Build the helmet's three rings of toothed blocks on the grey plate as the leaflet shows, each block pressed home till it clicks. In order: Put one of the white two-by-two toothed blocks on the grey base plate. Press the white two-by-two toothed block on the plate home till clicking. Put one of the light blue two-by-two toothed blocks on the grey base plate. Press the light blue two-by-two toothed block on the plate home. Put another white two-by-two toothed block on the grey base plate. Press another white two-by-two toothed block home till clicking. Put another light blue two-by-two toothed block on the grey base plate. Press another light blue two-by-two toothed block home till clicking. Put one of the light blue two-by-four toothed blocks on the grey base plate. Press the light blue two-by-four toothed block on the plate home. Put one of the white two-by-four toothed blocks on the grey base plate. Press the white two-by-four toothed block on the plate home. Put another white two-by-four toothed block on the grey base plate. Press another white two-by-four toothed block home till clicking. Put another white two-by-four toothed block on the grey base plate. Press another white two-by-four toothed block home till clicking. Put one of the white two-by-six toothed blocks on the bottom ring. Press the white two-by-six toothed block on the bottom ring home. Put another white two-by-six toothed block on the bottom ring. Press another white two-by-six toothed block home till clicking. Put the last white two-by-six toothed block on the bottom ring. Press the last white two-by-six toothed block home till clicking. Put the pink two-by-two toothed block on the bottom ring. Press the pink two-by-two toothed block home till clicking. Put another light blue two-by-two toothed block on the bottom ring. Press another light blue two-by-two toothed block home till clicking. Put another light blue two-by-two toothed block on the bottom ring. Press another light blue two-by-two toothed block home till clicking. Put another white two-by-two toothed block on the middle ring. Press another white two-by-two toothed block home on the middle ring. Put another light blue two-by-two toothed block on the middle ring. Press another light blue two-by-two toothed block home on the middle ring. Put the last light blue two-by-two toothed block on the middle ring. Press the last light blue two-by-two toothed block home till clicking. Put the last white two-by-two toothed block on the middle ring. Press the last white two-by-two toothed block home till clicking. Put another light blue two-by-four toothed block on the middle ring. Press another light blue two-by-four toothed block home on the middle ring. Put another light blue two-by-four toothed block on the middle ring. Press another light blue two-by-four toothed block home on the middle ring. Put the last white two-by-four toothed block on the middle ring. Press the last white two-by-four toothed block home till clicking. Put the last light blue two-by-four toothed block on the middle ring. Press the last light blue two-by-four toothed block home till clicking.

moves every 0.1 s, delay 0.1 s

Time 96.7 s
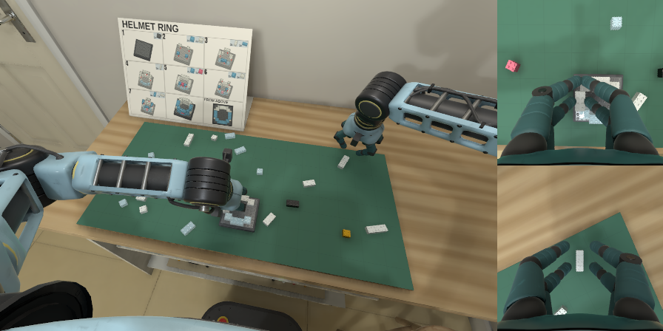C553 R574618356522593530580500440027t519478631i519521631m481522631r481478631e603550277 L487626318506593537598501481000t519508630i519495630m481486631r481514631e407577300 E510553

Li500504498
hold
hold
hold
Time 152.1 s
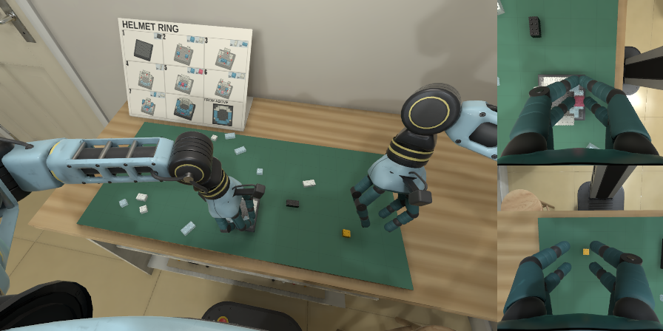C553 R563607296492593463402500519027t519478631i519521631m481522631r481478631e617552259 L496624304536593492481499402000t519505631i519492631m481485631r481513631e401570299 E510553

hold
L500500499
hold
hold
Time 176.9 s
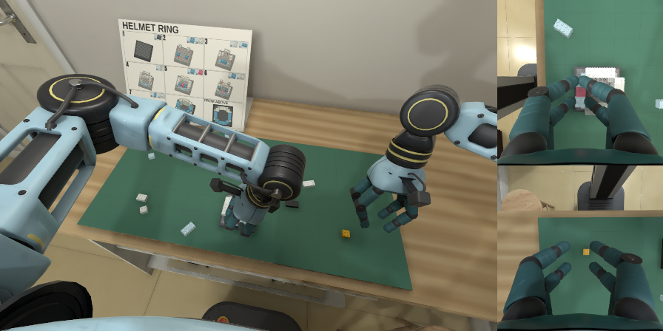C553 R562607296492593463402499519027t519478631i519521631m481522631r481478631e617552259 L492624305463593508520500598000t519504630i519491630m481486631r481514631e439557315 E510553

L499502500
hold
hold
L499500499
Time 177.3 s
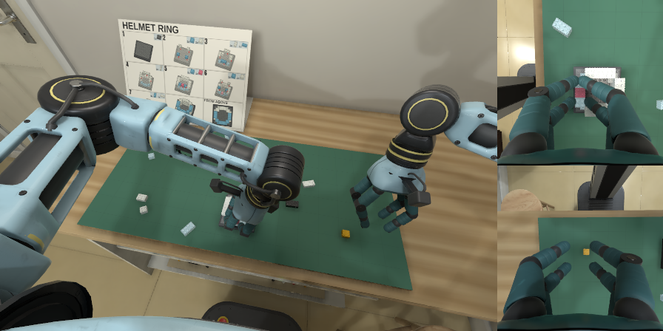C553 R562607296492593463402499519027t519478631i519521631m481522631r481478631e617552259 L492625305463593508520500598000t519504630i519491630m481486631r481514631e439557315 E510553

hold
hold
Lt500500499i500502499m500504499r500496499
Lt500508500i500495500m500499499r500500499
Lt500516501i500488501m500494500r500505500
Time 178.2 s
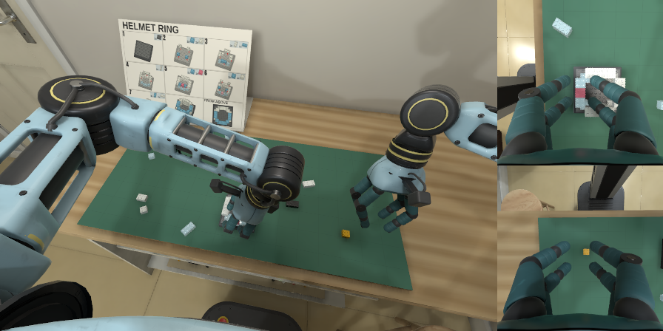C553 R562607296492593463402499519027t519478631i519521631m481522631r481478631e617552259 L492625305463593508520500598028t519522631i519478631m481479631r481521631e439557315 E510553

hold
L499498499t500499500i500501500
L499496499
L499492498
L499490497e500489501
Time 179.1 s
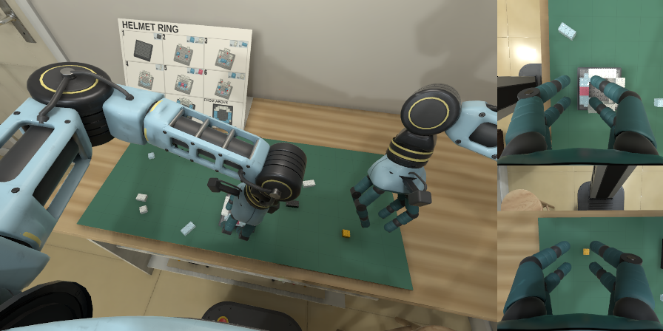C553 R562607296492593463402500519027t519478631i519521631m481522631r481478631e617552259 L491621302463593508520499598027t519522631i519478631m481478631r481522631e439553316 E510553

L498504492
L499506496
L499509499
L498513500
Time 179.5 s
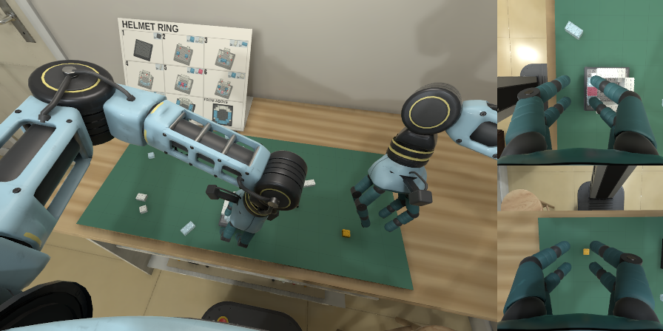C553 R562606296492593464402500519027t519478631i519521631m481522631r481478631e617552259 L491622300463593508520500598027t519522631i519478631m481478631r481522631e440552316 E510553

L497514500
Lr500502502
hold
Lr500503504
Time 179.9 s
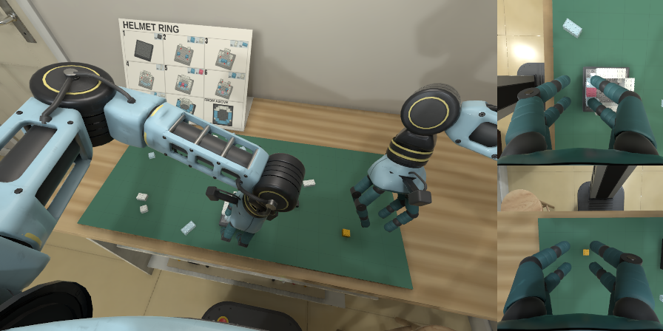C553 R563607297492593464402500519027t519478631i519521631m481522631r481478631e617552260 L491624301464593509519497598027t519522631i519478631m481478631r481520628e440553316 E510553

Lr500504505
L498510498497500502500
L498509498r500505506
L498502498r500506506
L497493500r500507506
L493483512497502502500
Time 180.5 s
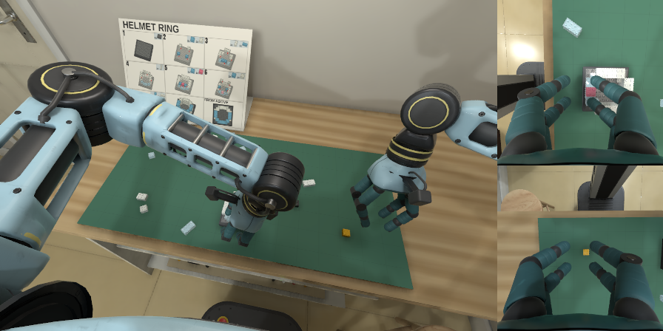C553 R563607297492593464402500519027t519478631i519521631m481522631r481478631e617552260 L491623301465593509519497598027t519522631i519478631m481478631r481519630e440553316 E510553

L489476529498502502500r500507504
L484476548499504501500r500504501
L480483561500505501500r500498498
L478490570500506500500r500497497
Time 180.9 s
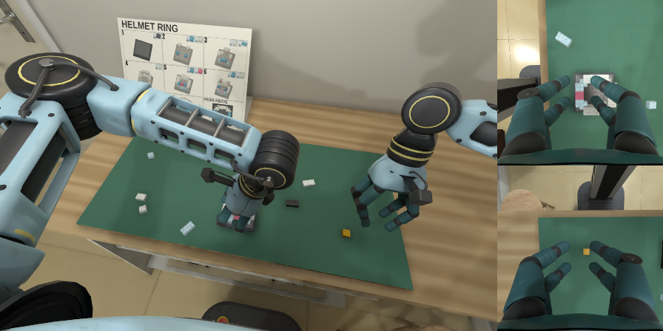C553 R562606296492593463402499519027t519478631i519521631m481522631r481478631e617552259 L489617308464593508521500598027t519522631i519478631m481478631r481525635e435549315 E510553

L478496573500506500500r500497497
L477500575501506500500
L477503575502506500500
L477505575502506500500
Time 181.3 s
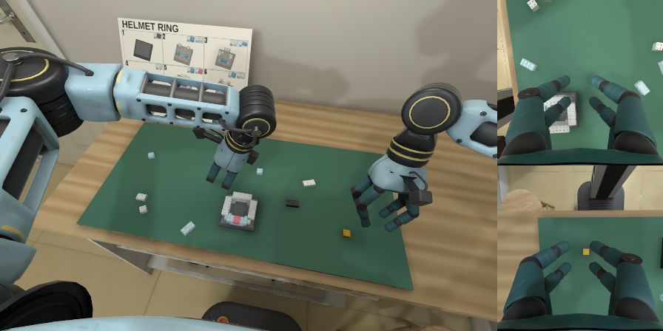C553 R562606296492593464402500519027t519478631i519521631m481522631r481478631e617552259 L482615332464593509527501596027t519522631i519479631m481478631r481522631e428547314 E510553

L477507574502506500500
L477511574502507500500
L478514572502507500500
L480517564502506500500
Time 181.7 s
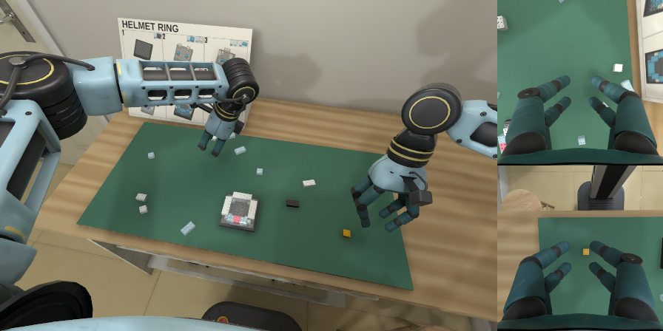C553 R562606296492593464402500519027t519478631i519521631m481522631r481478631e617552259 L475617358465593511534501594027t519522631i519479631m481478631r481522631e429549314 E510553

L483518553502505500500
L488519536
L493518522
L497514510502502500500
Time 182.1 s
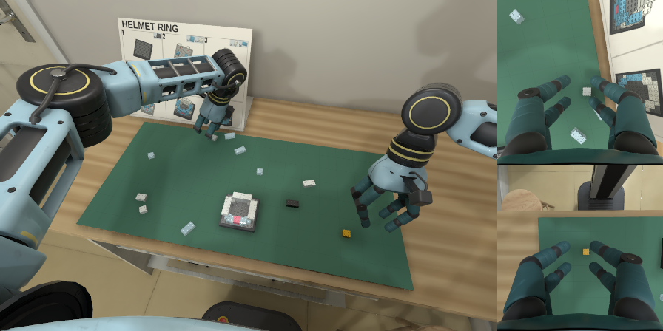C553 R562606296493593464402500519027t519478631i519521631m481522631r481478631e617552259 L469623377466593513539502592027t519522631i519479631m481478631r481522631e437554315 E510553

L499510504
hold
L500502499
L500501498501500500500
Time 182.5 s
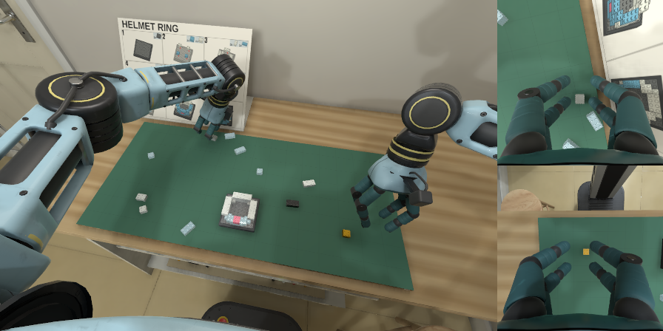C553 R562606296492593464402500519027t519478631i519521631m481522631r481478631e617552259 L468627380466593514540501592027t519522631i519479631m481478631r481522631e439556315 E510553

hold
hold
L499499499
L499502499t500495500i500505500m500504500r500495500
L500508498500499500500
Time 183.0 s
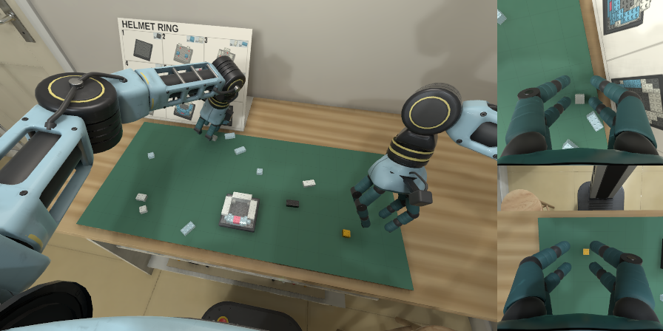C553 R562606296492593463402500519027t519478631i519521631m481522631r481478631e617552259 L468627380466593515540500592027t519522631i519479631m481478631r481522631e439556315 E510553

L500512498t500495500i500505500m500504500r500495500
L500510498t500495500i500505500m500504500r500495500
L499506499t500495500i500505500m500504500r500495500
L499502499t500495500i500505500m500504500r500495500
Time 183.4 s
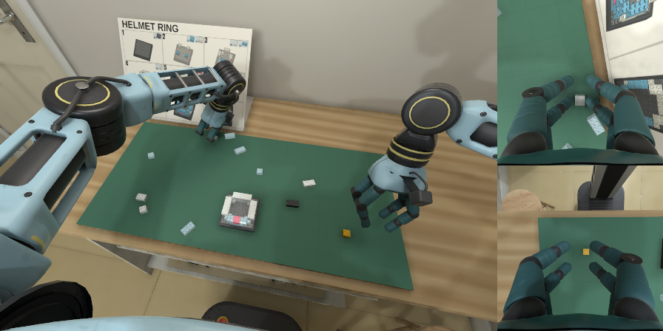C553 R562606296492593463402500519027t519478631i519521631m481522631r481478631e617552259 L469631380465593515539500592016t519516631i519484631m481482631r481516631e440558315 E510553

Lt500495500i500505500m500504500r500495500
Lt500495500i500505500m500499500r500499500
Lt500495500i500505500m500499500
Lt500495500i500505500
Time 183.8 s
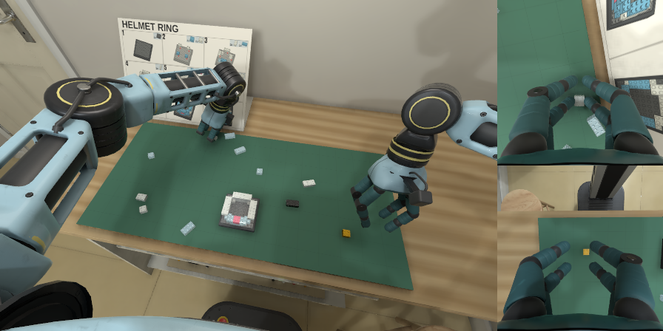C553 R562606296492593464402500519027t519478631i519521631m481522631r481478631e617552259 L469631380466593515539500592003t519510631i519490631m481484631r481514632e440558315 E510553

Lt500499499i500501499m500502499r500497499
L499500498t500497498i500505497m500508498r500492497
Lt500494497i500510495m500512496r500487495
Lt500493496i500512494m500514495r500485494
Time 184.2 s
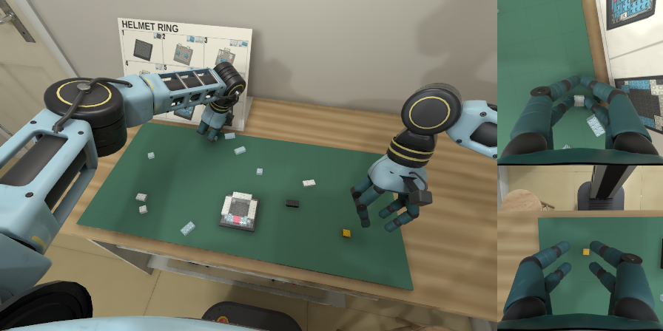C553 R562606296492593463402500519027t519478631i519521631m481522631r481478631e617552259 L469631380466593515539500592000t519507631i519493631m481484631r481513631e440558315 E510553

Lt500499499i500503499m500504499r500494498
hold
L499499499t500499500
L499496499
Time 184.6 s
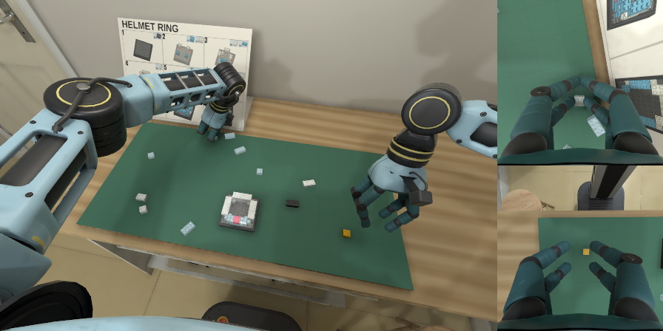C553 R562606296492593463402500519027t519478631i519521631m481522631r481478631e617552259 L469631380465593515539500592000t519507630i519494630m481485631r481513631e440558315 E510553

L499492498
L500486496
L502481492
L508478481500498500500
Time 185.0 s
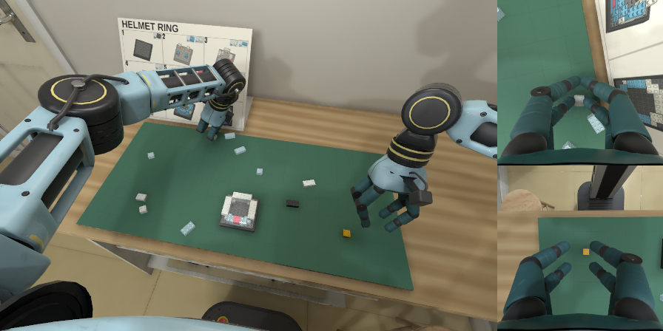C553 R562606296492593463402500519027t519478631i519521631m481522631r481478631e617552259 L469628379465593515539500592000t519507631i519493630m481485631r481513631e439557315 E510553

L515476467500497500500
L522477453500495500500e488482500
L526479443499494500500
L529483437499493500500
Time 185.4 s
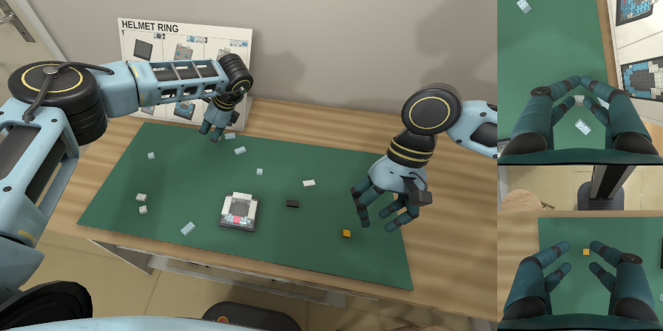C553 R562607296492593463402500519027t519478631i519521631m481522631r481478631e617552259 L474621368465593514536499593000t519507631i519493630m481485631r481513631e434552315 E510553

L530486435499493500500
L530489434499493500500
L530491434498493500500
L531495434498493500500
